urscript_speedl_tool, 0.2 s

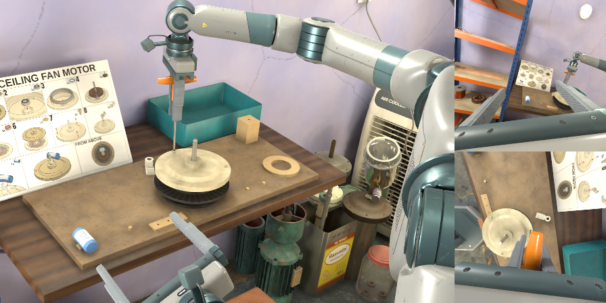R -66 706 1457, 1 100 0, -34 1 94, 23. L -74 613 774, -54 8 84, 74 -43 51, 128. Base. Camera 920, 5 48 87, 100 -10 0

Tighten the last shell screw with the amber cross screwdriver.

speedl(in_tool([-0.003, 0.006, 0.000, -0.02, -0.02, 2.14]), a=5) # right
rq_move(235) # right
speedl(in_tool([0.000, 0.000, 0.000, 0.00, 0.00, 0.00]), a=5) # left
rq_move(0) # left
set_base([0.000, 0.000, 0.00])
